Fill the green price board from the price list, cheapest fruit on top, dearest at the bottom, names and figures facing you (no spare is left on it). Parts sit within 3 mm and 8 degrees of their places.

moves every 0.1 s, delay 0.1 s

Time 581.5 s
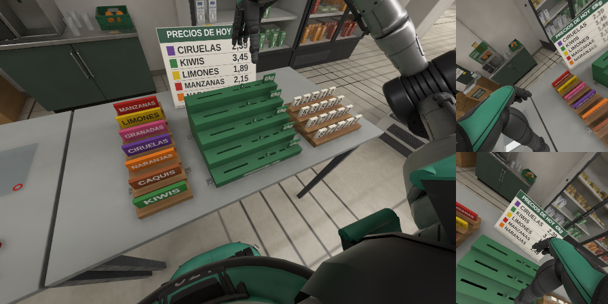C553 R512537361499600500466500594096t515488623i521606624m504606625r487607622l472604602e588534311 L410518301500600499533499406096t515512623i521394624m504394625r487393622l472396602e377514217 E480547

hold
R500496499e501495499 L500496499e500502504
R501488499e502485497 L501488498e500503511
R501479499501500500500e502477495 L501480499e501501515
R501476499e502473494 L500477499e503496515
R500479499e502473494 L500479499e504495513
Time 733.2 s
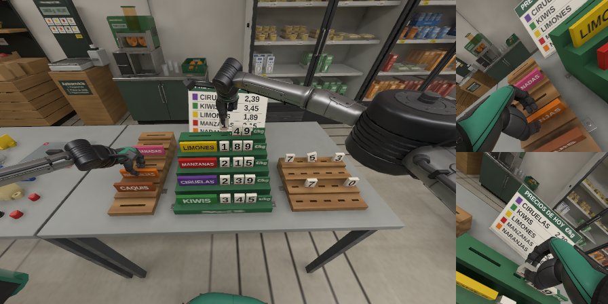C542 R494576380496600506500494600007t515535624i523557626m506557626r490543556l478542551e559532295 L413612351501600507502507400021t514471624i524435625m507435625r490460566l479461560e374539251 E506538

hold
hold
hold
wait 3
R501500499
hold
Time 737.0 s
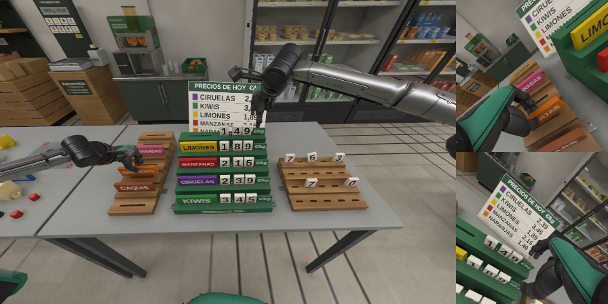C542 R528566367496600505500495600057t514510624i524583626m506583626r490540565l479539560e594528283 L413606351500600506502506400007t515464624i524442625m507443625r490460560l479460554e373538250 E506538

R547497482 L510460505r500499497l500499498
R546497483500501500500 L516456508
R543498484 L521458511
R540498485499500500500 L526462513t501483494r500499499l500499499
R536499487 L531467516e511506531
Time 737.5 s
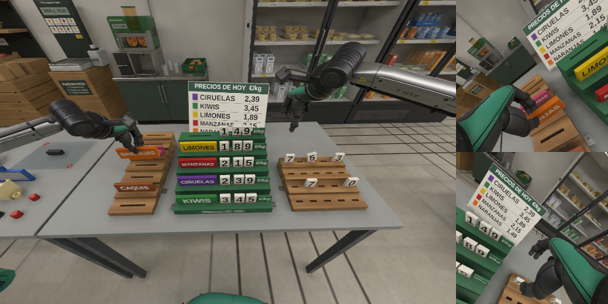C542 R554564357496600506501494600057t514510624i524583626m506583626r490541566l479539560e611529268 L424583356500600506502506400007t515464624i524442625m507443625r490458557l478459552e375539256 E506538

R531499488 L535472518
R525499490 L539477520r499499499
R520499493 L541483520
R511500496 L542487521
L543491521501499499500
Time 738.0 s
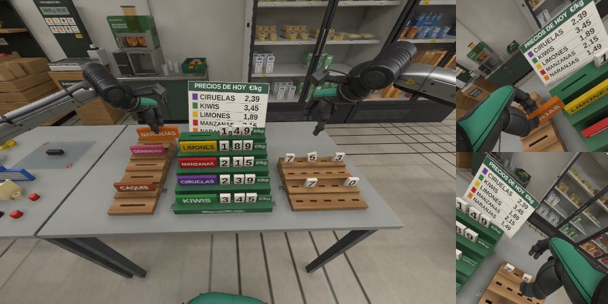C542 R565564353496600506501494600057t514510624i524583626m506583626r490541566l479539560e617530259 L443573366500600506502506400007t515464624i524442625m507443625r490458556l478459551e386543277 E506538

L542496521
L540500520
L537503518
L532506515e525501520
L525507512
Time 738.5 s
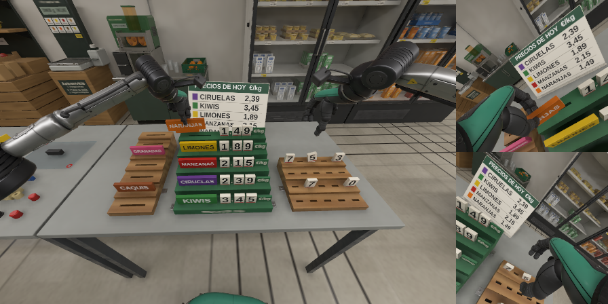C542 R565564353496600506501494600057t514510624i524583626m506583626r490541566l479539560e617530259 L464574376501600506503506400007t515464624i524442625m507443625r490458556l478459551e402545292 E506538

L519508509
L513510506
L508509504
L504505501500501500500
hold
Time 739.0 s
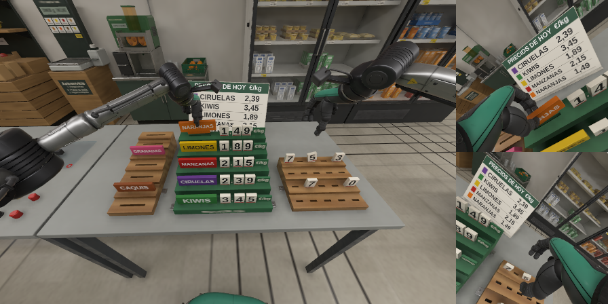C542 R565564353496600506501494600057t514510624i524583626m506583626r490541566l479539560e617530259 L471578379501600506503506400007t515464624i524442625m507443625r490458556l478459551e408547296 E506538

hold
hold
L499501501499502499500
L499502501498503498500
L499503500498502497500
L499504500
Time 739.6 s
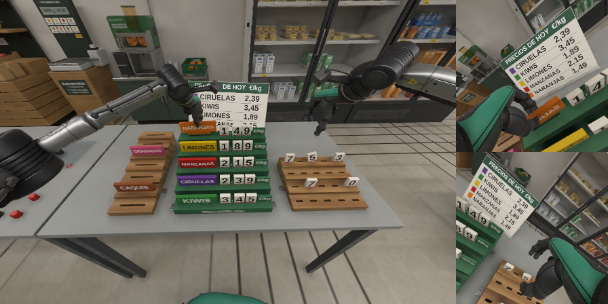C542 R565564353496600506501494600057t514510624i524583626m506583626r490541566l479539560e617530259 L471579380503600505500505400007t515464624i524442625m507443625r490458556l478459551e407547295 E506538

L498504500
L497503500
L499503499500500502500
L502503499500500504500
L503504500500500504500
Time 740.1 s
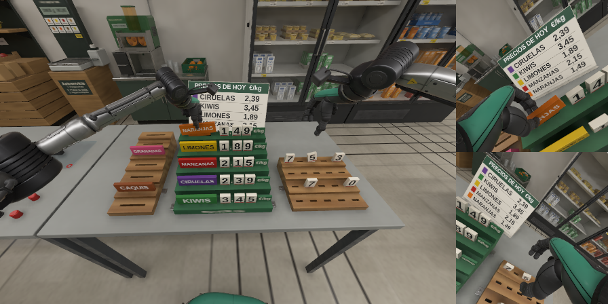C542 R565564353496600506501494600057t514510624i524583626m506583626r490541566l479539560e617530259 L470581380502600504499504400007t515464624i524442625m507443625r490458556l478459551e407548295 E506538

L503505500
L502505500500500501500
L501505500
hold
hold
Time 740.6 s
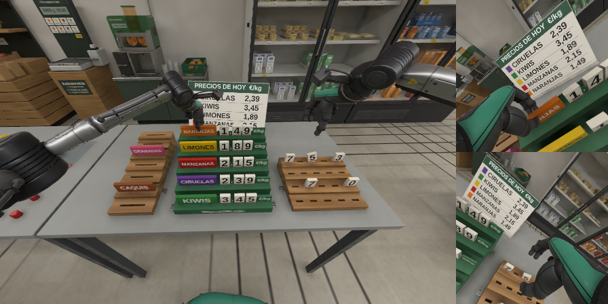C542 R565564353496600506501494600057t514510624i524583626m506583626r490541566l479539560e617530259 L471584380499600504499504400007t515464624i524442625m507443625r490458556l478459551e409549296 E506538

hold
hold
L500501500
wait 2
Lt500492498i499503499m499505498
L500500500t500501500i500501500m500501500
L500498500i500499500m500499500
L499496500t500501500i500498500m500498500
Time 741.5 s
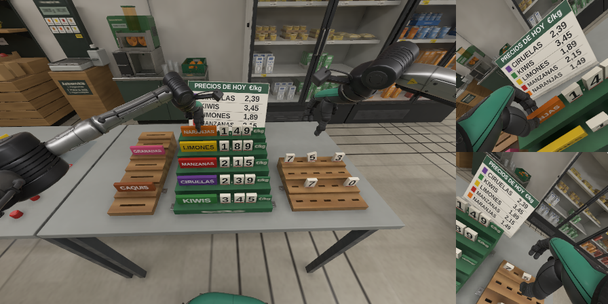C542 R565564353496600506501494600057t514510624i524583626m506583626r490541566l479539560e617530259 L471584380499600504499504400009t515466625i524442625m507442626r490458556l478459551e409548296 E506538

L499490500t500501500i500497500m500498500
L499484499t500502500i500497500m500497500
L494478496t500508500i500492500m500491500r500500503l500501502
L486475492t500513499i500487500m500487499r500501504l501502505
L473476486501499500500t500516500i500483501m500484500r500502507l500501504e476489486
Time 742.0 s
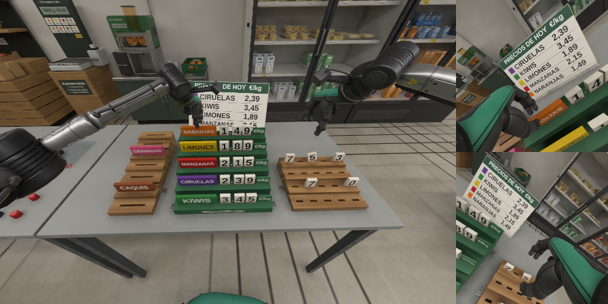C542 R565564353496600506501494600057t514510624i524583626m506583626r490541566l479539560e617530259 L469576379499600504499504400022t515472625i524434625m507434626r490458558l478459552e406546295 E506538

L461479480t500515500i500485500m499485500
L454483476501499499500r500499503l500500502
L452487475i500497500r500500502
L452490475500499499500m500499500r500500502l501500502
L453492475
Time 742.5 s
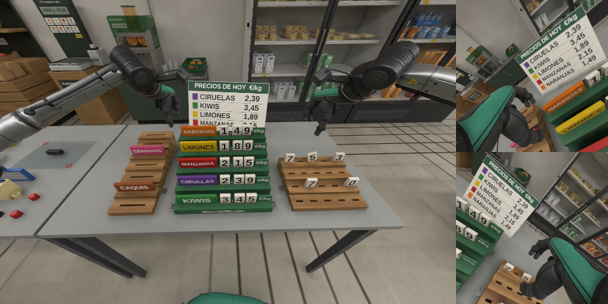C542 R565564353496600506501494600057t514510624i524583626m506583626r490541566l479539560e618530259 L447566368500600507501507400057t515489625i524417625m506417625r490459564l478460557e387541279 E506538

L454493476500499500500r500500502l501500502
L457494478
L462495480500499499500
L467497483l500501501
L473498486
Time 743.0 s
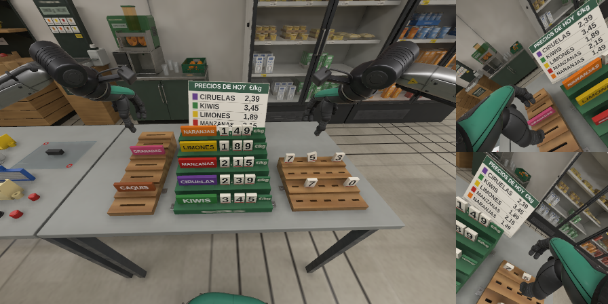C542 R565564353496600506501494600057t514510624i524583626m506583626r490541566l479539560e618530259 L424563356501600507503507400057t515489625i524417626m506417625r490459566l479460559e375536258 E506538

L480498489
L489499494
hold
L500500500
hold
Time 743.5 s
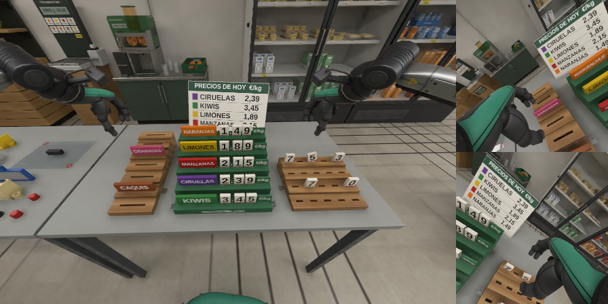C542 R565564353496600506501494600057t514510624i524583626m506583626r490541566l479539560e617530259 L417563352501600507503507400057t515489625i524417626m506417625r490459567l478461560e374534252 E506538

hold
hold
hold
hold
hold
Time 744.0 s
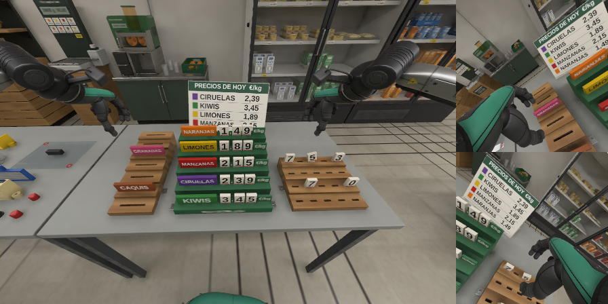C542 R565564353496600506501494600057t514510624i524583626m506583626r490541566l479539560e617530259 L417563352501600507503507400057t515489625i524417626m506417625r490459567l478461560e374534252 E506538

hold
hold
hold
hold
hold
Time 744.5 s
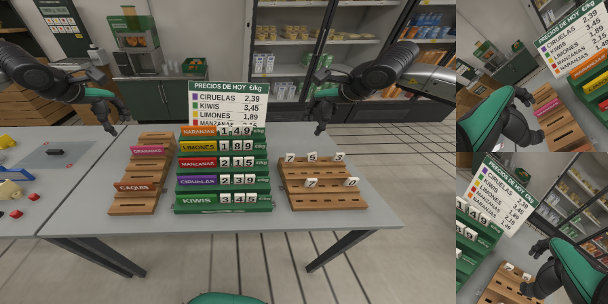C542 R565564353496600506501494600057t514510624i524583626m506583626r490541566l479539560e617530259 L417563352501600507503507400057t515489625i524417626m506417625r490459567l478461560e374534252 E506538

done
